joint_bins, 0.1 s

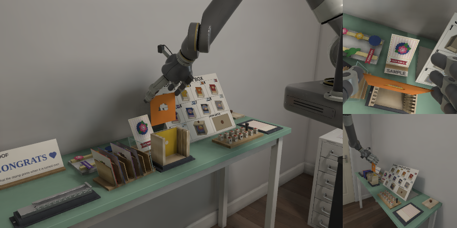R joints -46 27 25 118 105 -49 31, 423 489 283, 66 20 -72, 44 -88 16, 104, tips 0 -69 176, 30 56 178, 0 58 178, -30 65 178. Torso joints 830. Camera -643 905 538, 88 -38 -29, -39 -92 -1

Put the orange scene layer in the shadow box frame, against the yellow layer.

127 131 126 130 122 128 134 149 128 128 128 128 128 128 128 128 128 128 128 128 128
